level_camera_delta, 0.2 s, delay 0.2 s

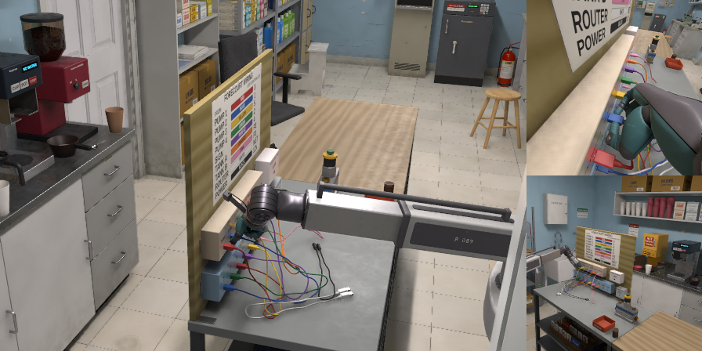R -62 845 1503, -50 86 9, 32 9 94, 0, tips 14 35 104, 19 61 104, 7 32 70, -8 29 64, -18 31 56. Base. Camera 1028, 1 40 92, 100 -2 0

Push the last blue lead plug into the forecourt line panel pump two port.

R500500500500500500508t502491500i499508501m500501507r500501505l501500505 B500500500
